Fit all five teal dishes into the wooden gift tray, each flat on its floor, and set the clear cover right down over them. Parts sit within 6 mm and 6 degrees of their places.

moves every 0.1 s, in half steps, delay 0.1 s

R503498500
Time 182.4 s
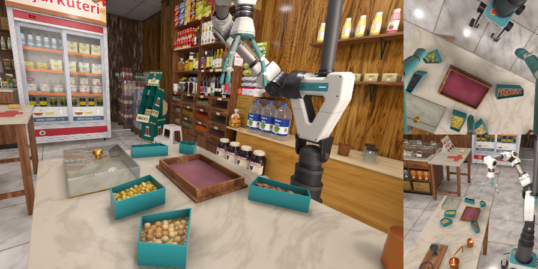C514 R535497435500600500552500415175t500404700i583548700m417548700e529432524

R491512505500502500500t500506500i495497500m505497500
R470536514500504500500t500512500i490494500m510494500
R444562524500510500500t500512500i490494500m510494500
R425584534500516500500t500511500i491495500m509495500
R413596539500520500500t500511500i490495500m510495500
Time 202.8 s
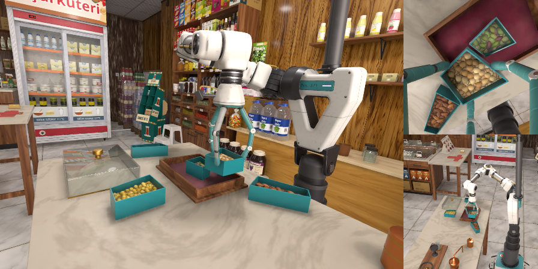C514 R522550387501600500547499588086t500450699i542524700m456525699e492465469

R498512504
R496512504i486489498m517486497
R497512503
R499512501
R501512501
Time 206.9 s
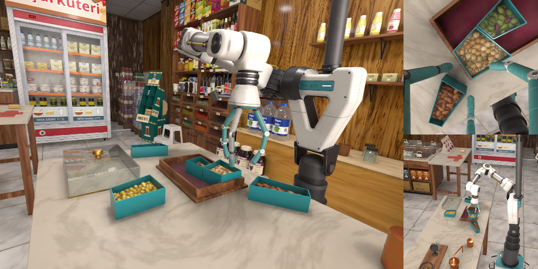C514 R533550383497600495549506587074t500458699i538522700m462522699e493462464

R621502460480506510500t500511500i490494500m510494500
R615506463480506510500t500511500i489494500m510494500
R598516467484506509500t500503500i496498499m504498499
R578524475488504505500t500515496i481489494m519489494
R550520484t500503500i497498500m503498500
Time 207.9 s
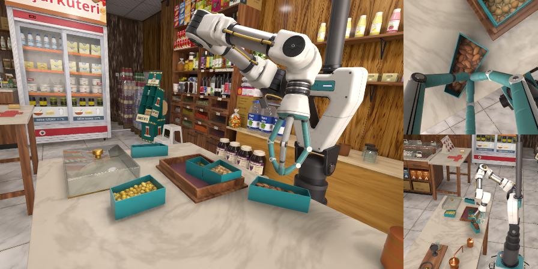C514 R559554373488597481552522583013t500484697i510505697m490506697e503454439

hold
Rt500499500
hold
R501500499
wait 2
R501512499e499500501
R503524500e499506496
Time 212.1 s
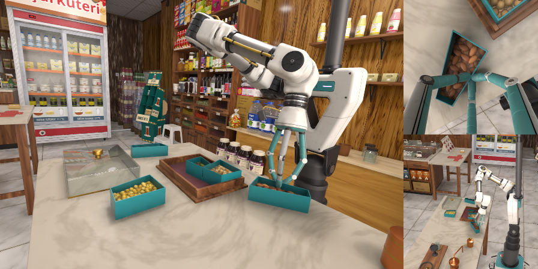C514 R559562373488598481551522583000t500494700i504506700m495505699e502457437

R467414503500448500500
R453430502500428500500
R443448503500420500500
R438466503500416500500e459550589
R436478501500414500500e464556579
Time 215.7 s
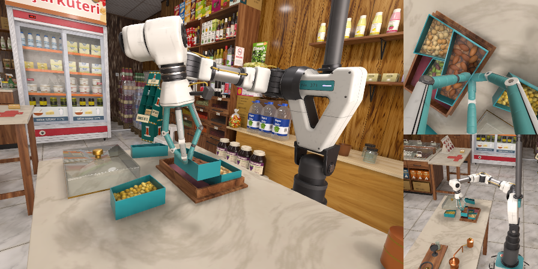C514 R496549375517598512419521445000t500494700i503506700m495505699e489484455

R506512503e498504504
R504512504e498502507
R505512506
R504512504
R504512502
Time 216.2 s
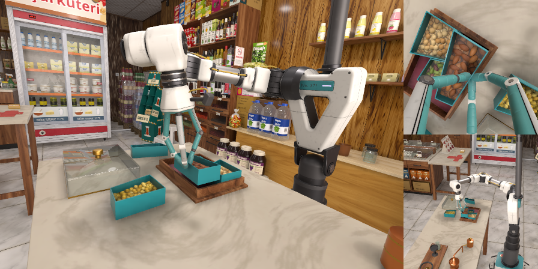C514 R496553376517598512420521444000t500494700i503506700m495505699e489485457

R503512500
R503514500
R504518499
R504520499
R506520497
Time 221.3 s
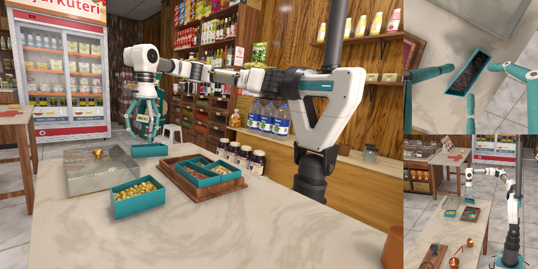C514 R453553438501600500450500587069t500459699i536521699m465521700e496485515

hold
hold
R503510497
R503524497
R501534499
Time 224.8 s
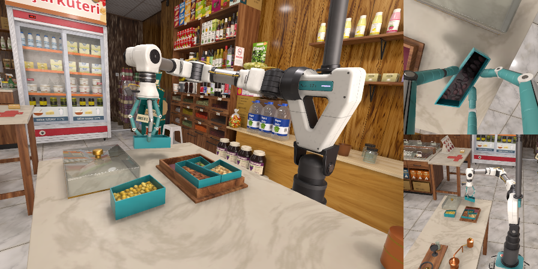C514 R455551438499600500461500592040t500469699i519514698m481514698e497484516

R606462465500582500500e504486504
R612480462500586500500i496486497m505486497e503490503
R615490463500588500500e500488497
R616494461500588500500m504485497
R616496461500588497500i497487498m503485498
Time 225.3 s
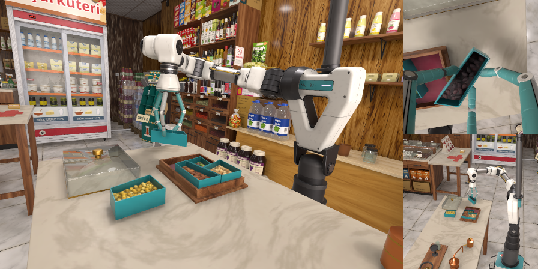C514 R476545430499600500516500599040t500468699i519513698m481514698e497480516

R616496461499586499500
R616498461499586499500
R618500463500586500500i498486498m503486497
R611506464501578499500
R601512468500562497500e487486463
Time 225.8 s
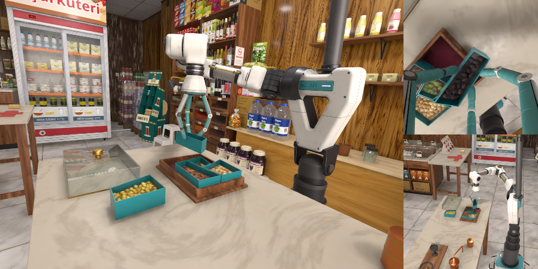C514 R499545423499600501568500573040t500467699i519513698m481513698e496478511

R576514476500540497500
R547510487499522499500
hold
hold
hold
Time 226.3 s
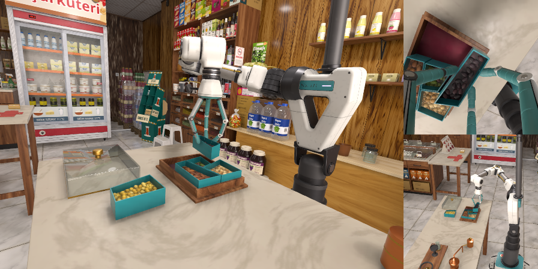C514 R510547419500600501583500555040t500467699i520513698m481513698e494476505

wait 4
R503498497
hold
hold
hold
R504500502497500500500
R506504503494502500500
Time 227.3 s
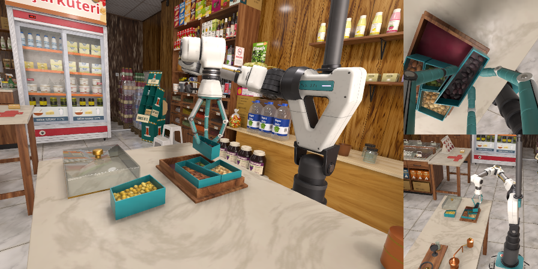C514 R510548419500600501583500555040t500467699i520513698m481513698e494476505

R506508503
R503510503
R503512500499500499500
R501512499
R503512494
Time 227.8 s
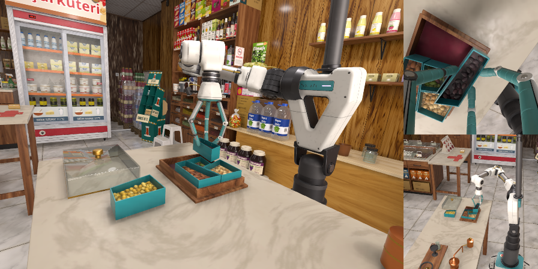C514 R510550419501600498584500554040t500467700i520513698m481513698e494477507

R502512490
R502512487
R502514487
R500512492t500520495
R502512496
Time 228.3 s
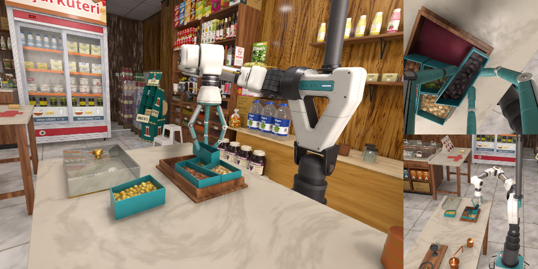C514 R510553418501600498584500555040t500467699i520513698m481513698e493478506

R503512497
R504514499
R504518499
R503520500
R503520500
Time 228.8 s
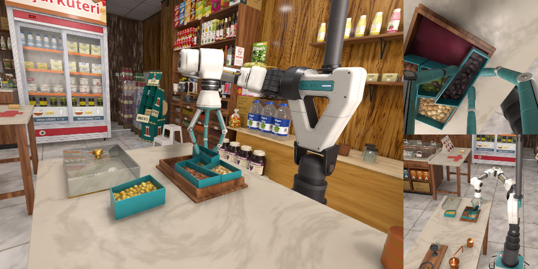C514 R510556417501600498584500555040t500467699i520513698m481513698e493480505

R504518502
R504514502
R503508500
hold
R501500499
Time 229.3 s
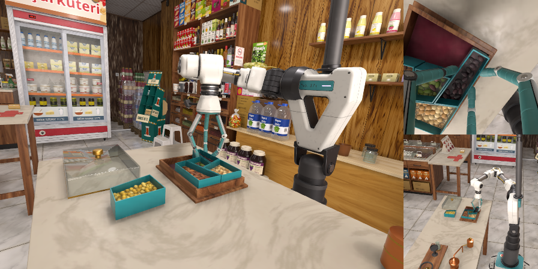C514 R510560418501600498584500555040t500467699i520513698m481513698e493482505

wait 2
Rt500511498i499494499m501493499
Rt500499500i500500501m500499500
Ri501500500m499500500
Rt500499500i502500500m498500500
Rt500499500i503500500m497501500
Rt500498500i503501500m497501500
Rt500492500i512505501m487505501
Rt500494500i514506501
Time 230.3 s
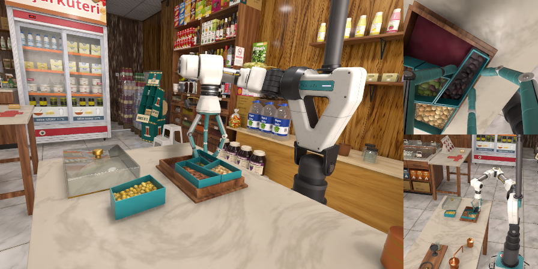C514 R510560417501600498584500555047t500464700i522515698m478515698e493482505

Rt500497500i510504501
R504498499t500502500i503501500
R504490499t500503500m499500500
R504474499
R503458500
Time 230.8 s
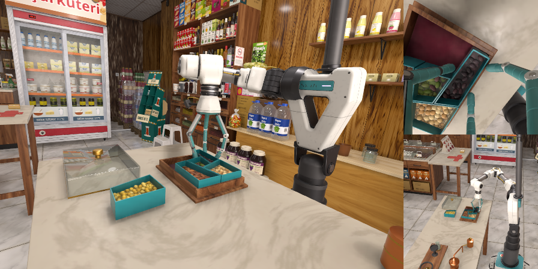C514 R510560417501600498584500555065t500461700i534519699m467519699e493482505

R503450500
R503458500
hold
hold
hold
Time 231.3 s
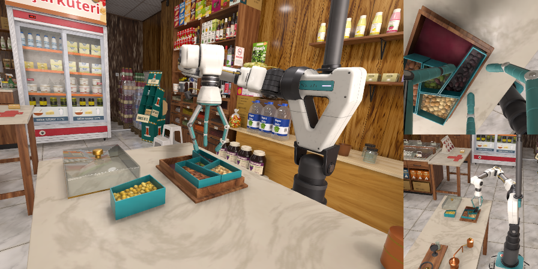C514 R510553418501600498584500555065t500461700i534519699m467519699e493479506

hold
R490488474499506501500t500503500i498499500m502499500e496492484
R477482448500514503500t500509500i493496500m507496500e490480460
R461480416498534507500t500512500i490494500m510494500
R454486396497554508500t500511500i490494500m510494500
R448492384497572511500t500505499i494496499m506496499
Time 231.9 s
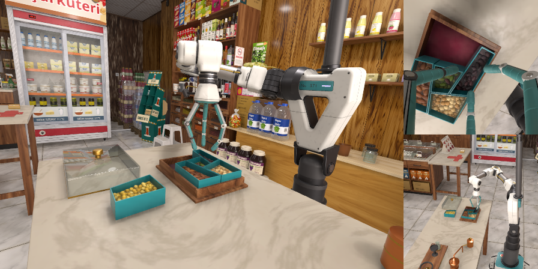C514 R507551411500600498587501549050t500470700i528516699m473516699e492477500

R446496379498582513500t500517495i480488493m520488493
R443496376499586514500t500501500i499500500m501499500
R443496373499586514500t500509498i489494497m511494497
R443496373501586516500t500492503i509506504m490506504
R443498373502586514500e518482354
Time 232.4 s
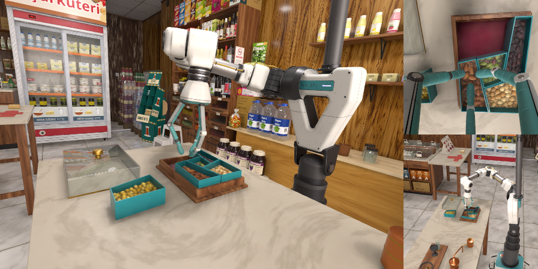C514 R496550390492600499600508503022t500481698i515508697m486508697e489472475

R443498373504586516500t500493502e528486347
R442498371505586514500
R443502376507584513500t500499500i501500500
R444508383508578512500
R453518402505560509500
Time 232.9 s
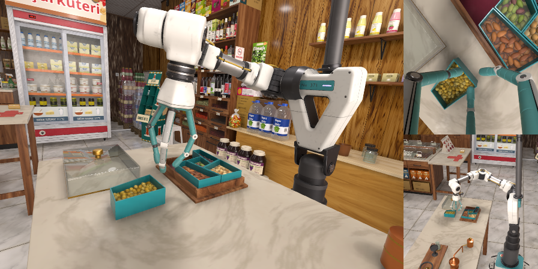C514 R482550363486598511580518443036t500476700i521512699m479512699e495470444

R465524423502538509500
R479520454500520506500
R490512477
hold
hold
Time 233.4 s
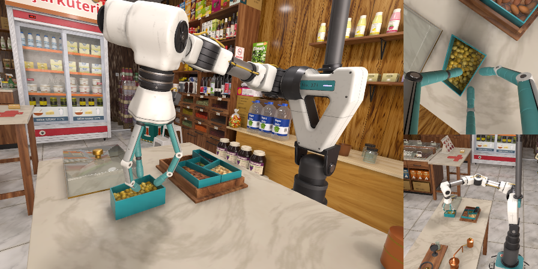C514 R475554349486597518560523423036t500476700i521512699m479512699e503476424

hold
hold
R503510500
R506524500
R506534500
R506536500500498500500
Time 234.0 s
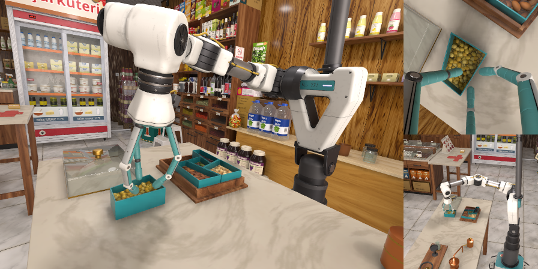C514 R475555349486597518560523423036t500476700i521512699m479512699e503477424

R503530500
R503526500
R503518500
hold
hold
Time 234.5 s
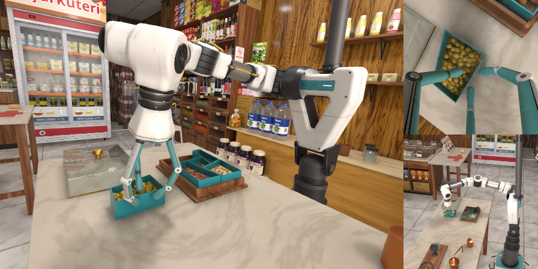C514 R475562349486597518560523423036t500476700i521512699m479512699e502480424

hold
Rt500503500i498499500m502499500
Rt500505500i496498500m504498500
Rt500505500
Rt500505500i496498500m504498500
Rt500505500i496498500m504498500
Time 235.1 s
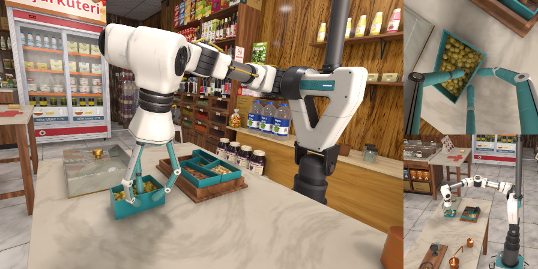C514 R475562349486597518560522423028t500480700i518510699m482510699e502481424

Rt500505500i496498500m504497500
Rt500505500i496498500m504497500
Rt500505500i496498500m504497500
Rt500505500i496497500m504497500
Rt500505500i496497500m505497500
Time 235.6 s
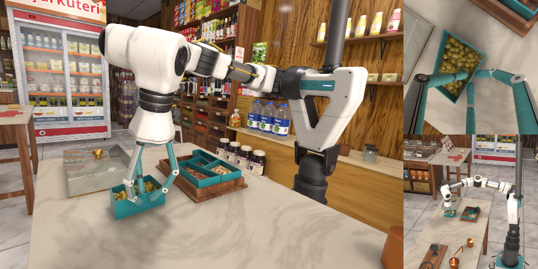C514 R475562349486597517560522423015t500488700i513508699m487507700e502480424

Rt500505500i496497500m505497500
Rt500505500i495497500m506497500
Rt500506499i495496499m506496499
Rt500501499i494496499m506495499
Ri494495499m506495499
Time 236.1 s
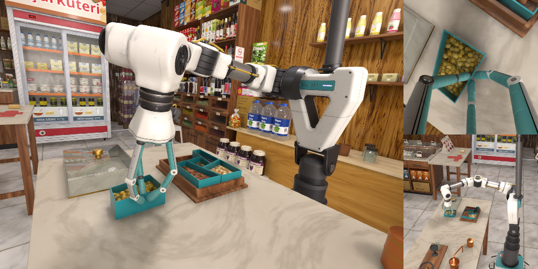C514 R475562349486597517560523423006t500493700i508506700m492506701e502480424

hold
Rt500506498i496496497m505495497
Rt500512496i489492494m512491493
Rt500517494i482489491m519488490
Rt500518493i482488491m519487490
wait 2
R503466500
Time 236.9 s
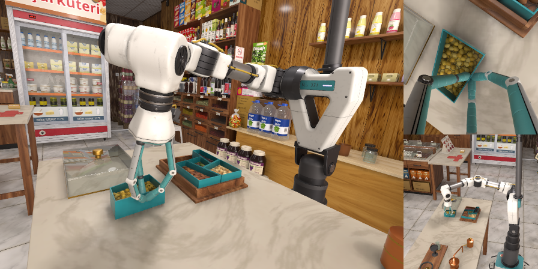C514 R475562349486597517560522423000t500493699i505505699m496505700e502480424

R503436500500494500500
R504410507500474500500
R509406519500452500500
R510422534501434501500
R511444547501424501500
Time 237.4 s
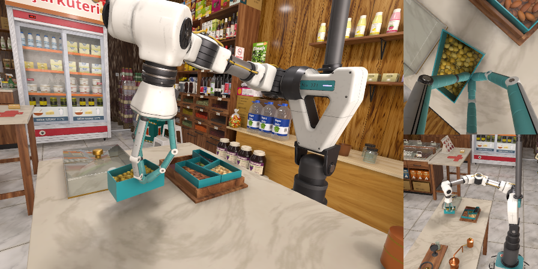C514 R475552350484598516568522430000t500493699i505505699m496505700e502474427

R512464557501418501500
R511478563501418499500
R511488566501418499500
R511492566501418499500
R513496567500418500500
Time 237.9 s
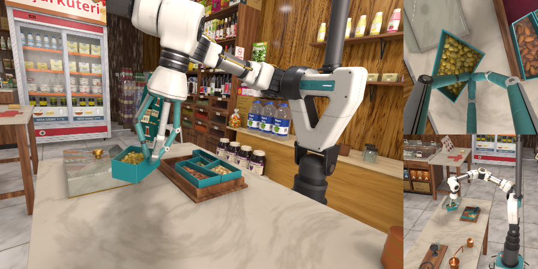C514 R476544360478597505594522476000t500493699i505505699m496505700e495468445

R513496567501418501500
R511496566500418500500
R511496566501418499500e486510603
R508498565501418499500
R510498567500418500500
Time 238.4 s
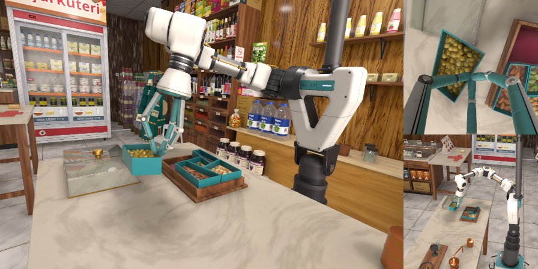C514 R478544374479597491591522536000t500493699i505505699m496505699e490469467

R508496565500418500500
R508496565500416500500
R508496565500416500500
R508496565500416500500
R508496565500418500500
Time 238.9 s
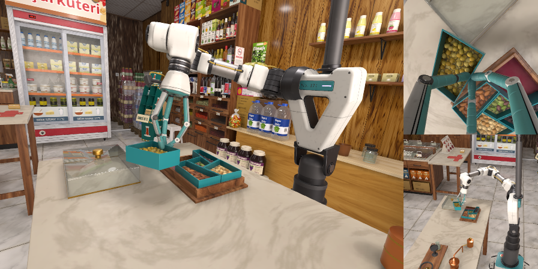C514 R480544386487598482557522579000t500493699i505505699m496505699e490474487

R507496564500418500500
R507498564500418500500e514528574
R506496563500416500500e514526566
R507496561500416500500e516520562
R507498561500416500500
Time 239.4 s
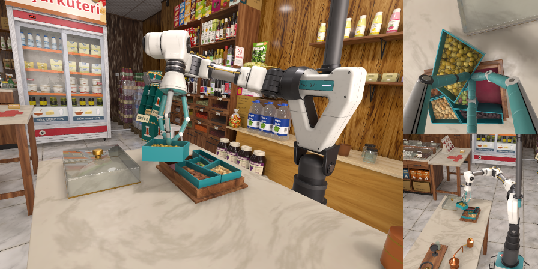C514 R481544399499597478505522597000t500493699i505505699m496505699e492479502

R507498564500418500500
R507500564500420500500
R508506568500432500500
R510512564499446499500
R508512547500466500500
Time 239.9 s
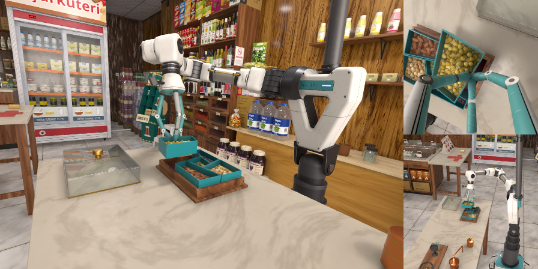C514 R483545411510598480458522588000t500493699i504505699m496505699e495483511

hold
hold
hold
hold
R503500500
R503504500499504499500
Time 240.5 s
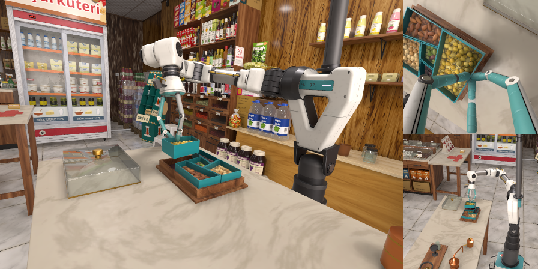C514 R484547417513598482445522581000t500493699i504505699m496505699e496485515

R503512500
R503516500
R503518500
R504516499
R507514499
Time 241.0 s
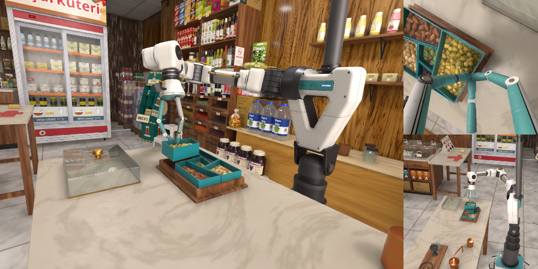C514 R484549417513597481447523582000t500493699i504505699m496505699e497486516

R509512498
R510512499
R510512499
R508512500
R507512499
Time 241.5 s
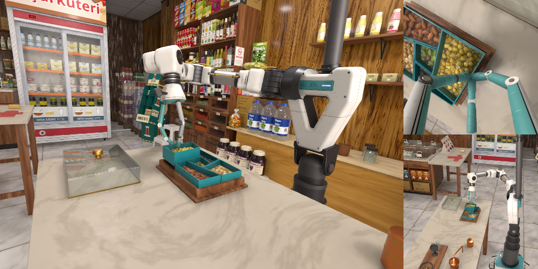C514 R485553417513597481447523582000t500493699i504505699m496505699e497488516

R504512499
R504514499
R501516499
R501518499
R500520500
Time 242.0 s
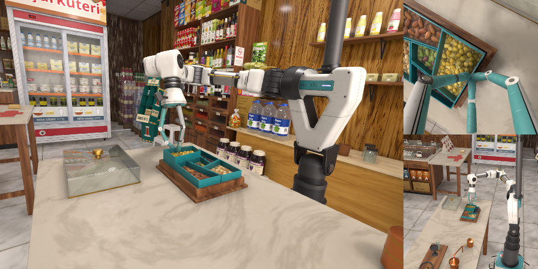C514 R485556417513597481447523582000t500493699i504505699m496505699e497489517

R500518500
R500512500
R503506500
R503502500
hold
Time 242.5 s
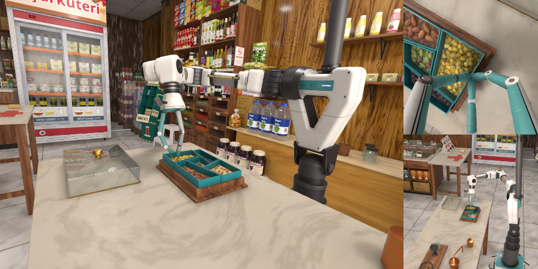C514 R485560417513597481447523582000t500493699i504505699m496505699e496490517

hold
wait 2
R504500499t500513495i486490493m515489492
Rt500500498i498497497m501497497
Rt500486500i513506500m486505500
Rt500482501i518509501m481509501
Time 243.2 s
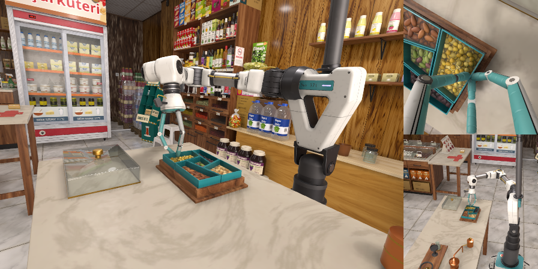C514 R485560417513597481447523582001t500492699i505504699m496504699e497490517

Rt500483501i517509502
R503496500501500501500t500493500
Re500496500
hold
R500482497
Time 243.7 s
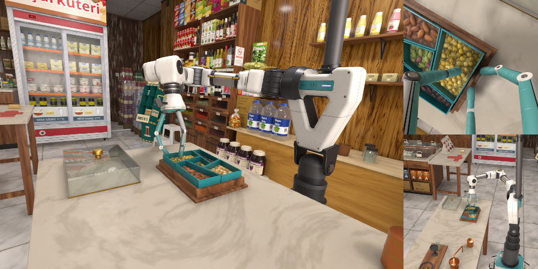C514 R485560417513597481447523582040t500473699i523513700m478513700e496490517

R496452496
R478426488501500501500
R450416475504498504500
R420426462508498506500e476460432
R397446450512498508500
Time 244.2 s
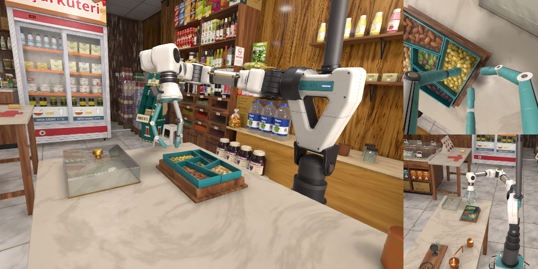C514 R480550415512598483446521582040t500474699i523514700m478513700e495487514

R382466445514498509500
R377484442514498509500
R374492442514498512500
R374496442514498512500
R375498444512498513500
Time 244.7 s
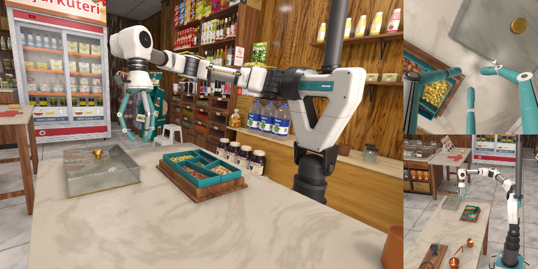C514 R456545405507599492444511582040t500474699i523514700m478513700e489481493

R378500444512498513500
R389506450511498512500
R406512456508498509500
R433514469
R463510483503500506500
